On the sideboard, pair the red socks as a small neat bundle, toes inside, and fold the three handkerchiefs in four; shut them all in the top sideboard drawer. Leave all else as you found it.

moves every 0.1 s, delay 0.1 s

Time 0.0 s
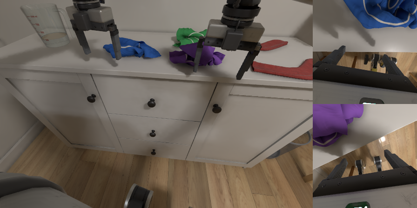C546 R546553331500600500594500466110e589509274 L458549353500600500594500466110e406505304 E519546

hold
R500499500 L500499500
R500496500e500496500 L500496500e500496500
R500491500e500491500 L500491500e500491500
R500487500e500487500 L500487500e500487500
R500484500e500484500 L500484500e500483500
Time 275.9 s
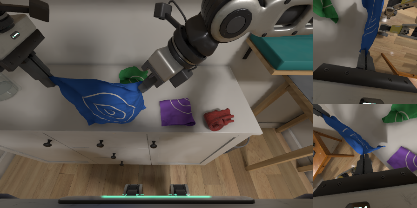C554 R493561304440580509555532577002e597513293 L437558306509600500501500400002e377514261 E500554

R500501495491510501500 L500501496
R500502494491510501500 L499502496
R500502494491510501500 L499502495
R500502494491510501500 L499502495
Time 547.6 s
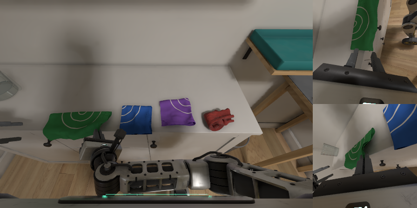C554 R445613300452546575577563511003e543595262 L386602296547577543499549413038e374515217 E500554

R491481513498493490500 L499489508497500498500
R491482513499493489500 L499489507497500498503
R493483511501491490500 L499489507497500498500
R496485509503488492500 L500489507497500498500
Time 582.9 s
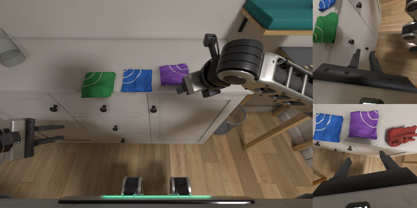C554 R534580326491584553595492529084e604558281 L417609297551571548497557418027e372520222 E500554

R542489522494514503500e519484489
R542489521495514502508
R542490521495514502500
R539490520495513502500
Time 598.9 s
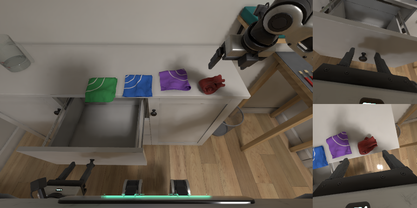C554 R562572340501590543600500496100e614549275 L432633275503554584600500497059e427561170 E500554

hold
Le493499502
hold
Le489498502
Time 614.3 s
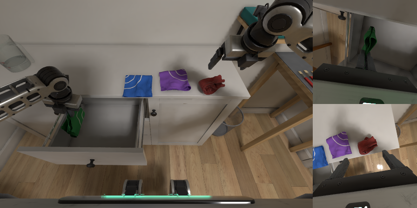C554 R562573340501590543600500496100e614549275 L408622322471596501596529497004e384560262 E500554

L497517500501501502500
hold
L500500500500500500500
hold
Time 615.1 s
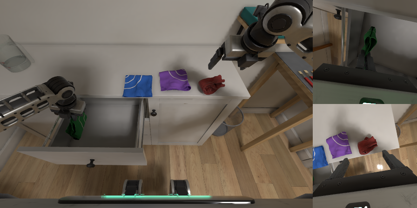C554 R562573340501590543600500496100e614549275 L407630322469595501595531497004e386562262 E500554

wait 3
L497504501500500501500
L493509500500500502500e500499502
L492512500500500503500
L492511500500500503500
L493511500500501502500
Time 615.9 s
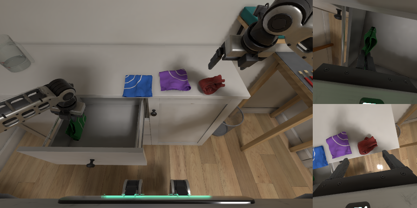C554 R563573340501591543600500496100e614549275 L405633322467594501594533497004e386562263 E500554

L493512500500501503500
L498515501500500504500
L503517501500500505500
L505517500501500506500
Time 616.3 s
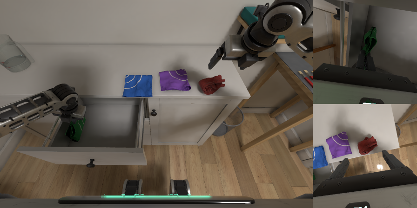C554 R563573340501590543600500496100e614549275 L402639322463593501593537497004e388565263 E500554

L505517500501500506500
L505517501500500505500
L505516501500500505500
L508515500500500505500
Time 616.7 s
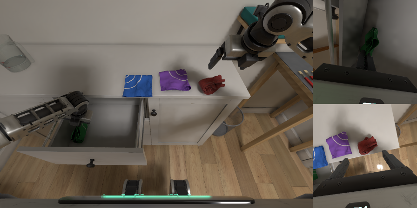C554 R562573340501590543600500496100e614549275 L405646323456590502590544497004e393570265 E500554

L511514500500500505500
L512514501500500505500
L511513501500500505500
L511513500500500505500
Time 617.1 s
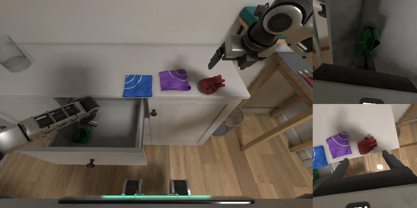C554 R562573340501590543600500496100e614549275 L409652323449586502586551497004e399575268 E500554

L511512500500500505500
L507508500
hold
hold
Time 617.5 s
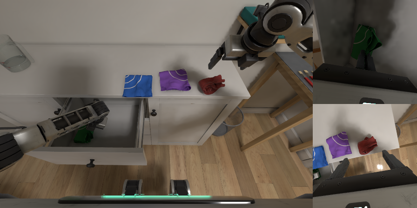C554 R562573340501591543600500496100e614549275 L413657323444583501583556497004e405579270 E500554

hold
hold
hold
L501500500
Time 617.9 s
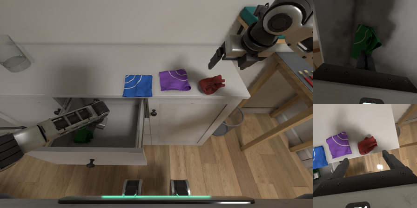C554 R562573340501590543600500496100e614549275 L413657323444583502583556497004e405579270 E500554

L504502500500500501500
L507505500500500502500
L509506500500500503500
L509506500
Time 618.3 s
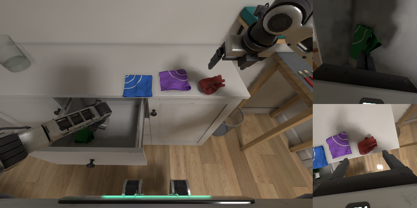C554 R562573340501590543600500496100e614549275 L415659323443582501582557497004e407580271 E500554

L508506500501500502500
L508506499500500503500
L511506499500500504500
L513505500500501504500
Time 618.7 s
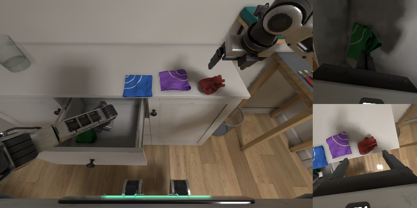C554 R563573340501590543600500496100e614549275 L419661323440580502580560498004e412582272 E500554

L514505500500501503500
L513504500500500503500
L508502500
hold
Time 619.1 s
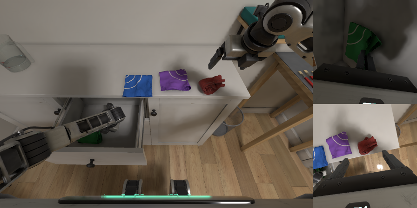C554 R562573340501590543600500496100e614549275 L424663322436577502577564497004e418584274 E500554

L500500500
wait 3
L500499500500500501510
L501499500500500501507
L501499500
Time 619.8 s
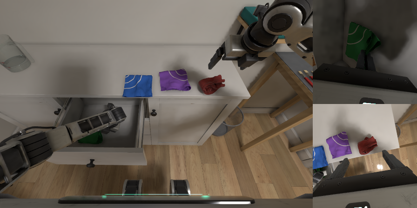C554 R562573340501590543600500496100e614549275 L424663322436577502577564497007e419584274 E500554

L501499500500500500505
L501499500
L502498500
L504497500500500499500
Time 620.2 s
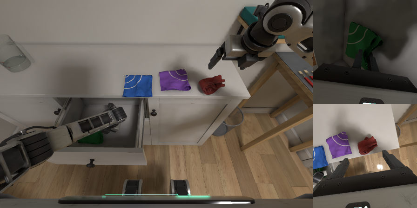C554 R562573340501590543600500496100e614549275 L425663322436576502576565497016e419584274 E500554

L506495500500500498500
L507495500
L507495500500500499500
L508495500500500498503
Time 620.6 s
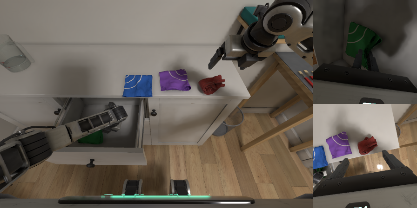C554 R562573340501590543600500496100e614549275 L427661322437577502577563497016e419584274 E500554

L507494500500500498500
L508491500500500498500
L509488500500500497500e494495503
L510487500500500496500
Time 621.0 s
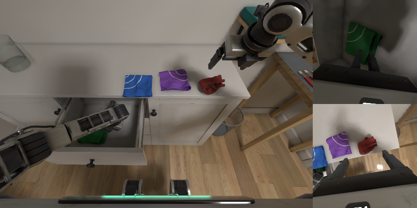C554 R562573340501590543600500496100e614549275 L430658322439579502579561497019e418584274 E500554

L510487499500500496500
L510486499500500496500
L510485499500500496505
L508479500500500494500
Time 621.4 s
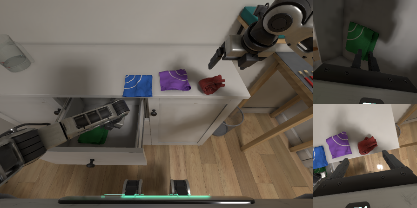C554 R562573340501590543600500496100e614549275 L435652322444583502583556497019e416582275 E500554

L506472500499499492503
L505468499499500491500
L505467499500500492504
L505468499500500492500
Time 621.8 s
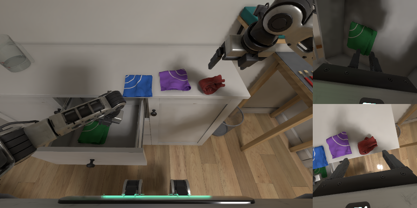C554 R562573340501590543600500496100e614549275 L438641322453588502588547497027e410579274 E500554

L505468499499500491504
L505468499499500491500
L504470499500500492500
L503482499
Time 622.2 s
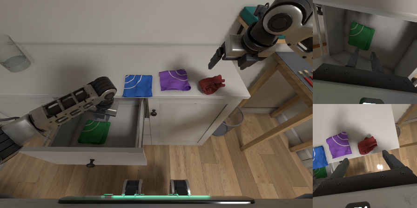C554 R562573340501590543600500496100e614549275 L440627321465594501594535497035e404575274 E500554

L501494500
hold
L500500500
L501499500500499499503
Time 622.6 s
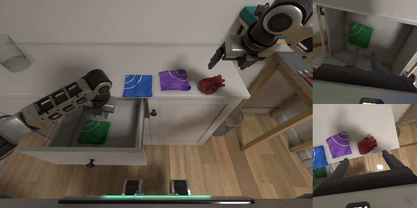C554 R562573340501591543600500496100e614549275 L441622321469595502595531497035e403574273 E500554

L505496502503495496500
L509493503507491492504e496499496
L511491503509489491500
L511490503509488491500
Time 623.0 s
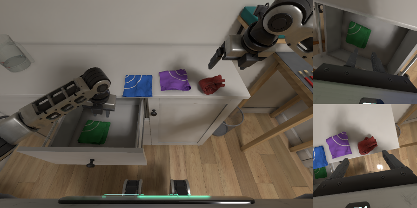C554 R562573340501590543600500496100e614549275 L443621322474597504597526505039e402574273 E500554

L512490503508488491500
L512490504508489491505
L512490504509489491500
L511490504509489491500
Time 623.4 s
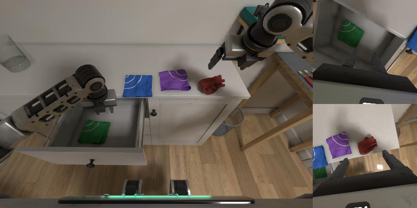C554 R562573340501590543600500496100e614549275 L448616323486598513597511524044e401576270 E500554

L511490503508489491500
L512490504508489491504
L512491504509489491500
L512491503509489491500
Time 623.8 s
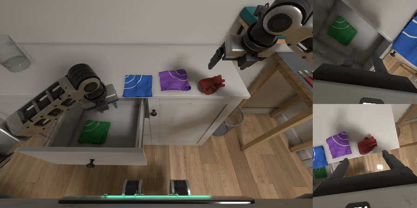C554 R562573340501590543600500496100e614549275 L453612325496597524592494540048e401578267 E500554

L512490503509489491500
L512491504509488491500
L512495504509488491500
L512499505509489490503
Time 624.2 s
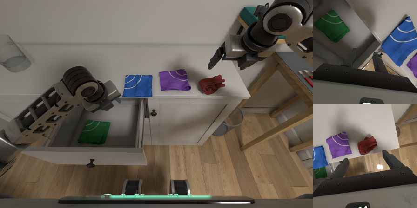C554 R562573340501590543600500496100e614549275 L458608326504593537581476553048e402581264 E500554

L512501505509488490500
L512501505509488490500
L512501505509488490500
L512502505509488491500e507510488
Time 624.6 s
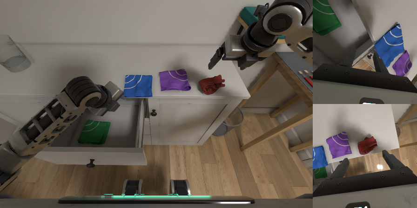C554 R562573340501590543600500496100e614549275 L463608328510586550566457562051e405585258 E500554

L512501505510488491500
L512501505510488491500
L512501505509488490500
L512502505509488490500
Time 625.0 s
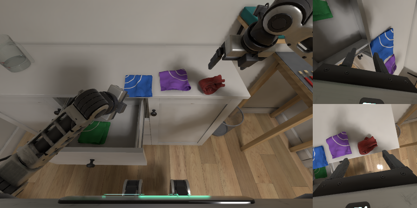C554 R562573340501591543600500496100e614549275 L468608330511577563547440565051e409590253 E500554

L512502505510488490500
L512501505510488491500
L512501505509488491500
L512501505509488490500
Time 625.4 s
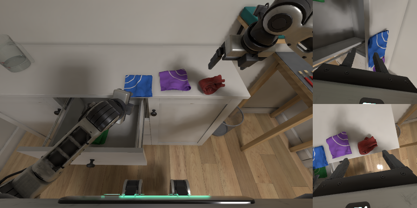C554 R562573340501590543600500496100e614549275 L473609332509566575526426562051e417595246 E500554

L512502505509488490500
L511502506509489491500
L507504509506493495500e514504497
L503506512e505500506
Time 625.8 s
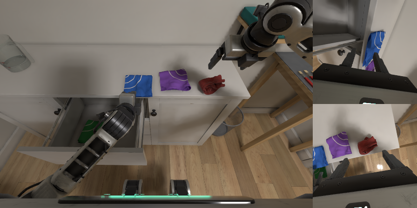C554 R562573340501590543600500496100e614549275 L478610335504554584504416554051e427599240 E500554

L501506515501500500500e502499510
L500506515501500500500e502500509
L500506515e502500509
L500506514
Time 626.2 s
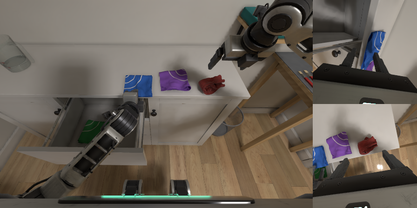C554 R562573340501590543600500496100e614549275 L479612340502552585502415552051e429600243 E500554

L500504509
hold
hold
hold
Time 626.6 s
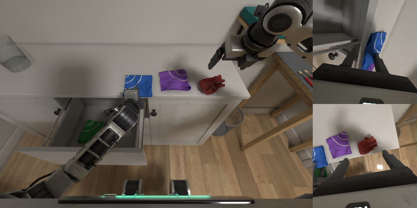C554 R562573340501590543600500496100e614549275 L479614344502552585502414552051e430599245 E500554

L500502499501500500500
L500504499
L500506499501500500500
L500506500
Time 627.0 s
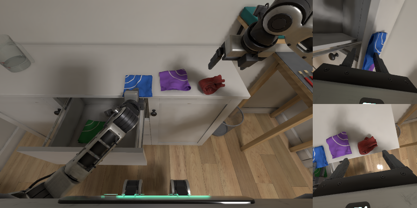C554 R562573340501590543600500496100e614549275 L479615344502551586502414551051e430600245 E500554

L500505500
L500504500501500500500
L500503500
hold
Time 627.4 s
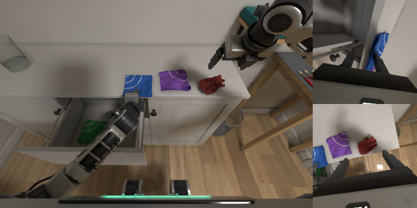C554 R562573340501590543600500496100e614549275 L479617344502550587502413550051e430600244 E500554

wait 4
L500501500
hold
hold
L500501498
L500501495
L499501494
